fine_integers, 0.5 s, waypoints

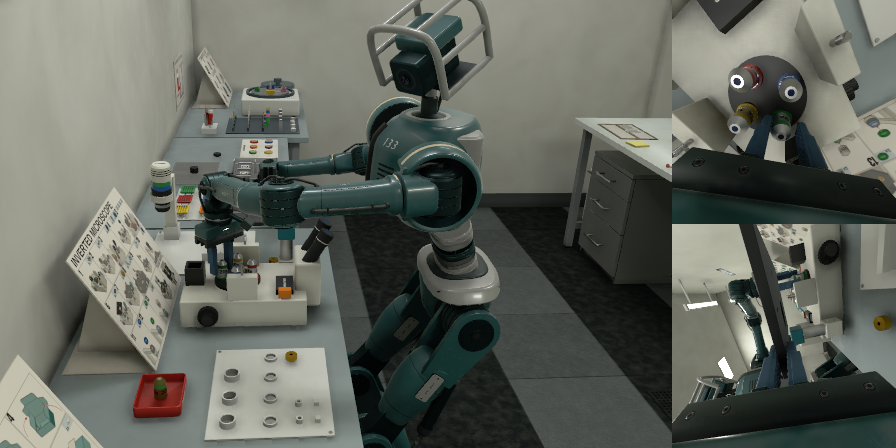R 400 -315 182, 2 100 -1, 1 -1 -100, 10. L 507 -3 115, -1 0 -100, 72 69 -1, 34. Base. Camera 367 1456 847, -9 -92 -39, -100 8 3
40012,-31536,18181,-15827,140,-224,994,50707,-333,11511,-12299,-28818,48,3367,0,0,0

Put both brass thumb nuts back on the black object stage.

39969,-31515,18427,-15535,17,-346,21,50310,-49,19123,-8266,-30227,84,3367,11,-12,-4
